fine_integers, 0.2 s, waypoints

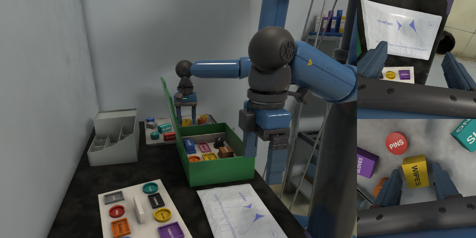R 406 -298 35, 0 0 -100, 96 -27 0, 53. L 361 301 160, 2 1 -100, 0 100 1, 94. Base. Camera 581 717 432, -13 -93 -35, -99 16 -5
40566,-29793,3470,25033,18956,58,5314,36076,30072,16011,6,31253,135,9400,0,0,0

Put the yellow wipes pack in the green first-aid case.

40563,-29780,3240,25033,18953,65,5314,36069,30079,16022,6,31252,135,9400,9,-6,0
